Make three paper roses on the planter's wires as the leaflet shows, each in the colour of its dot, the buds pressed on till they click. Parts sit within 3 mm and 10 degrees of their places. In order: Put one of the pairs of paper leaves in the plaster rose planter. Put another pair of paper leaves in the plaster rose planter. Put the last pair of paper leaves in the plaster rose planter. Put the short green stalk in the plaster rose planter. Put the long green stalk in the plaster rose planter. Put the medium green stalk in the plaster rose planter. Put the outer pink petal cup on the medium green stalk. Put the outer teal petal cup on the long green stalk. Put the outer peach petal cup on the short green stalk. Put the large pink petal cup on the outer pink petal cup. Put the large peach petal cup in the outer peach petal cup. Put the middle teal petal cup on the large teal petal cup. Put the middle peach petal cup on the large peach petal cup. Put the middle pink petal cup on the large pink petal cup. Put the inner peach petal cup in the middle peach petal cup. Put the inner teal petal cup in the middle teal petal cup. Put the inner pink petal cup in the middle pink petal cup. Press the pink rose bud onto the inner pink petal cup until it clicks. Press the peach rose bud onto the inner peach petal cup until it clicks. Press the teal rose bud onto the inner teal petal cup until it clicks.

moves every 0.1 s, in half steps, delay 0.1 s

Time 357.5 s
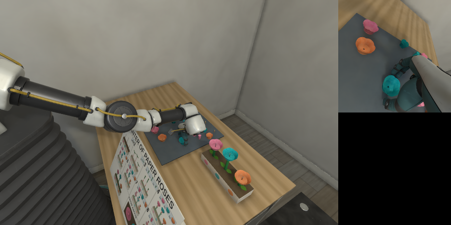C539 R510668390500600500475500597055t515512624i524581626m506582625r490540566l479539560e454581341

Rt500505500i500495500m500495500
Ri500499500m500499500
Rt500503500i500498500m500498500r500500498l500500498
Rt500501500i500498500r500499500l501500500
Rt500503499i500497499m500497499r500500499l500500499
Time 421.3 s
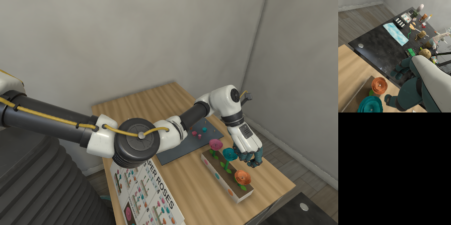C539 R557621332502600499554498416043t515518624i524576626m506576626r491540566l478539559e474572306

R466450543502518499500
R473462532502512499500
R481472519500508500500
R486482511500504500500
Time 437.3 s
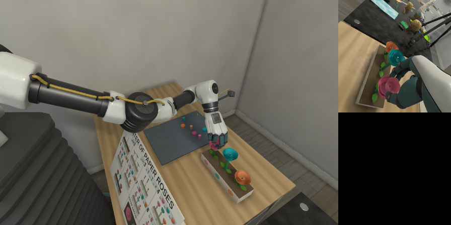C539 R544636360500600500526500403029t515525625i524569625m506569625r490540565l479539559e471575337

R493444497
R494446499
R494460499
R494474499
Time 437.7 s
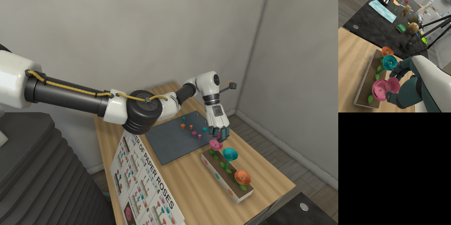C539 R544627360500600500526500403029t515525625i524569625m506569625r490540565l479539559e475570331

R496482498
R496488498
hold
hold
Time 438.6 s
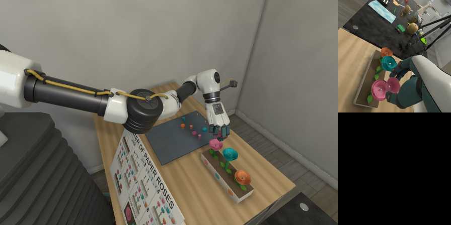C539 R544626360500600500526500403029t515525625i524569625m506569625r490540565l479539559e475569331

R496542500
R496532500
R494518499
R492508495
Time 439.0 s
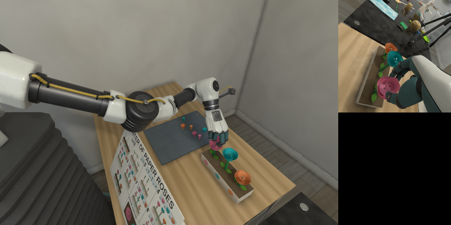C539 R544635361500600500526500403029t515525625i524569625m506569625r490540565l479539559e471574337

R494502494
R494500494
R495498496
hold
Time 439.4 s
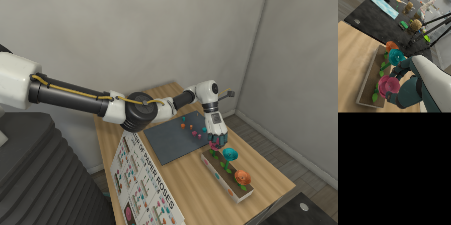C539 R543637360500600500526500403029t515525625i524569625m506569625r490540565l479539559e471575337

hold
hold
R494496499
R494498499
hold
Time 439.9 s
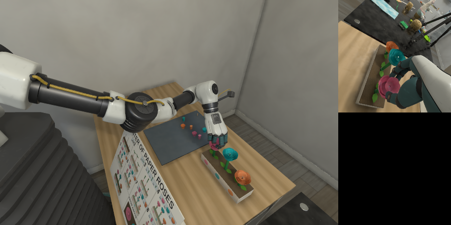C539 R544638360500600500526500403029t515525625i524569625m506569625r490540565l479539559e471575337

hold
hold
hold
Rt500499500i500501500m500501500
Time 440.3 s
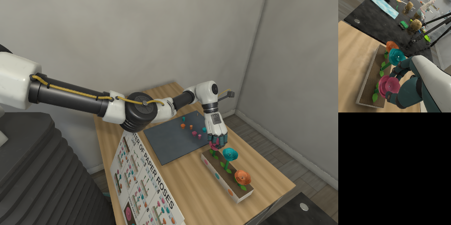C539 R543638360500600500526500403029t515525625i524569625m506569625r490540565l479539559e470575338

Rt500496500i500503500m500504500
Rt500494500i500506500m500506500r500500501
Rt500494500m500506500l500500501
hold
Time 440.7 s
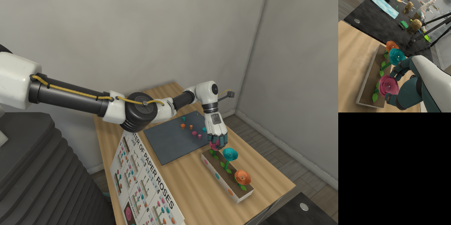C539 R543638360500600500526500403038t515521625i524574625m506574625r490540566l479539559e470575338

hold
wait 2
R496488498
R496476498
R493466504502492503500
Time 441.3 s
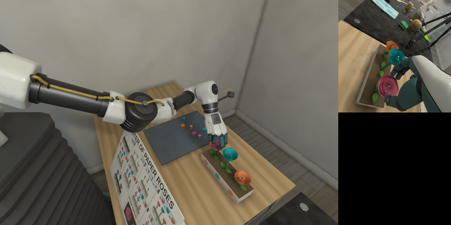C539 R543638360500600500526500403043t515518625i524575625m506576625r490540566l479539560e471575337

R490462514505482511500
R483470522507472519500
R478480533511462524500
R474492538513454527500
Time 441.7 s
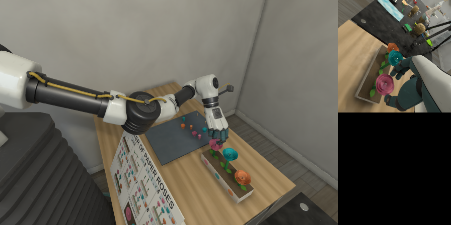C539 R542632363493600503537505407043t515518625i524575625m506576625r490540566l479539560e474571332

R473498540514450526500
R472502539516448525500
R472502539515448524500
R472502539514446522500
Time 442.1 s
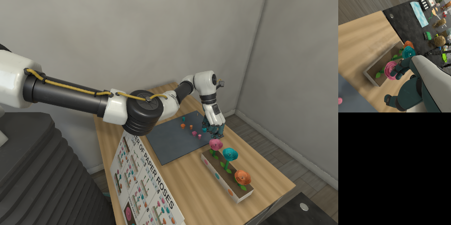C539 R536632372472596506564523426043t515518625i524575625m506576625r490540566l479539560e476568328

R469506541516446521500
R470506538516446518500
R470506538517446515500
R471506537517444513500
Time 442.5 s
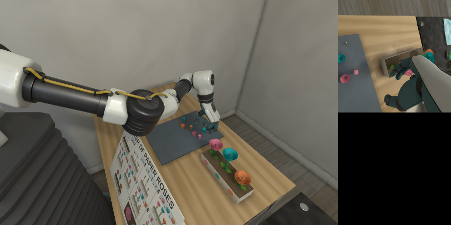C539 R530633380456590502582541459043t515518625i524575625m506576625r490540566l479539560e477567327

R470506535516444511500
R472506534517444508500
R473506536519446507500
R473508536519444504500
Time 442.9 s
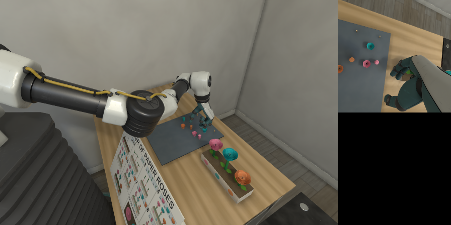C539 R525635387450586493586550499043t515518625i524575625m506576625r490540566l479539560e477567326

R473508536518444503500
R472508534519444500500
R473508536521444499500
R476510534520446494500
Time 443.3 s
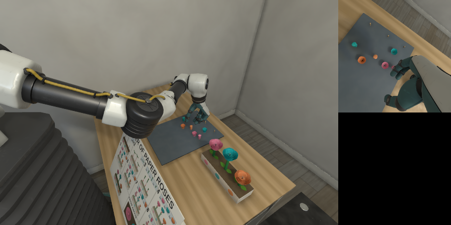C539 R520638395452587484577550540043t515518625i524575625m506576625r490540566l479539560e476569327

R476510537522446493500
R477512536522448491500
R479512534523448488500
R480514536524448485500
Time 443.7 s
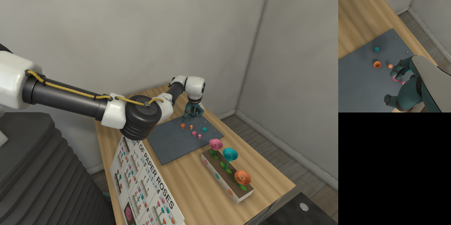C539 R516641402464591481556538574043t515518625i524575625m506576625r490540566l479539560e474572327

R481518538524448482500
R482522540525448480500
R483526537524450478500
R485532536524458478500
